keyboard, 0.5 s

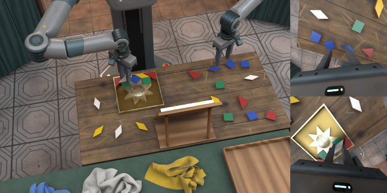R -166 1413 1148, 0 100 -1, -80 0 60, 28. L 309 1421 1247, -1 100 0, -79 -1 -61, 57. Base. Camera 1471, -4 81 59, 100 5 0

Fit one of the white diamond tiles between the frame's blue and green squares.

R> d5 f9 w19 q1 x4 L> d29 f11 w4 q4
